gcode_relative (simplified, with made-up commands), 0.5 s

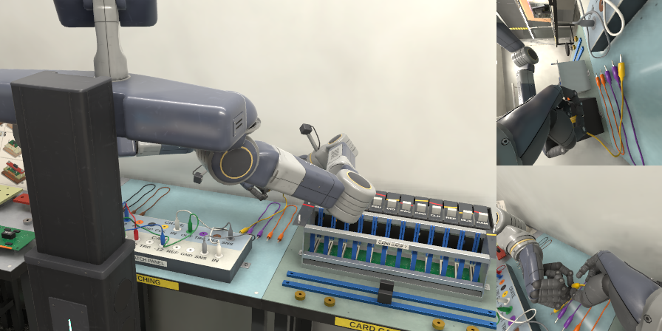R 545 -179 125, -43 65 -63, 89 43 -16, 12, tips 15 28 124, 15 66 125, 7 44 74, -10 41 66, -22 39 60. L 534 -169 100, 48 -62 -61, 79 61 0, 0, tips 18 -38 106, 23 -50 108, 7 -45 63, -10 -43 56, -22 -42 51. Base. Camera -829 -551 787, 88 28 -39, 31 -95 1

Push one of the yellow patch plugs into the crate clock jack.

T1 G91 G1 X-0.4 Y1.7 Z0.3 A0.0 B0.0 C0.0 S11.2
T1 M100 (ring) 0.1 -1.0 1.5
